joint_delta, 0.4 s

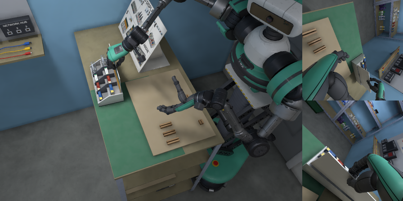R joints 115 48 -116 92 63 -59 50, 621 -267 1028, 6 -25 -97, 100 2 5, 0, tips 15 40 124, 24 53 125, 7 52 126, -10 43 56, -22 41 51. L joints 24 15 -16 132 36 -84 144, 481 22 1118, 47 -88 1, -43 -21 88, 96, tips 15 29 114, 21 -122 113, 4 -123 114, -13 -123 111, -29 -119 90. Torso joints 291. Base. Camera 757 561 1926, -21 -53 -82, -94 34 3

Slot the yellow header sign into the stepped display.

R487495499492491509506500t501518493i498492496m498490495r500500500l501500500 Lt500500500i500499499m500500500r500501500l500500500 B500500500
